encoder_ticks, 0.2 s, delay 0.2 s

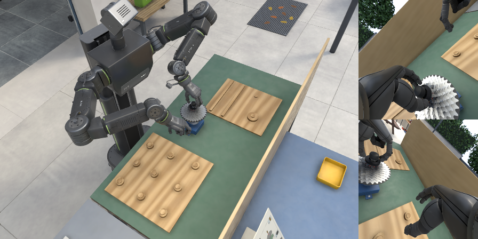R joints 101 47 -91 112 -98 60 -151, 514 -91 212, -1 0 -100, 76 65 0, 60, tips 12 3 105, 20 76 105, 5 76 105, -8 34 55, -18 33 50. L joints 131 32 -123 132 72 -70 111, 437 94 189, -1 -1 -100, -99 -15 1, 34, tips 12 -16 105, 19 -62 105, 6 -63 106, -8 -33 55, -18 -32 50. Torso joints 717. Base. Camera 1067 -626 1259, -45 44 -78, 74 67 -4
3194,2583,1008,3321,938,2731,328,60,12,3,105,20,76,105,5,76,105,-8,34,55,-18,33,50,3539,2410,646,3555,2872,1255,3306,34,12,-16,105,19,-62,105,6,-63,106,-8,-33,55,-18,-32,50,717,0,0,2048

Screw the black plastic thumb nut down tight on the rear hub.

3194,2582,1008,3321,938,2731,328,59,13,4,105,20,76,105,5,76,105,-8,34,55,-18,33,49,3630,2100,523,3325,3325,1139,3755,34,12,-16,105,19,-62,105,6,-63,106,-8,-33,55,-18,-33,49,716,0,0,2048
